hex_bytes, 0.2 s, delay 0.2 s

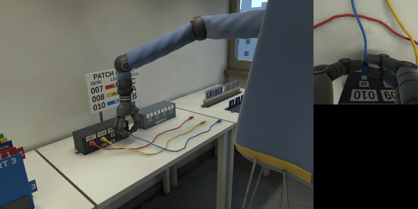R -174 520 1131, -1 100 -5, -71 -5 -71, 5, tips 0 -17 158, 15 8 160, -15 14 160. Base. Camera 565, -2 31 95, 100 5 0

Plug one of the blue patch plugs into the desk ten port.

7DE8078027E4812801FFF800800800800800800800800800800800800
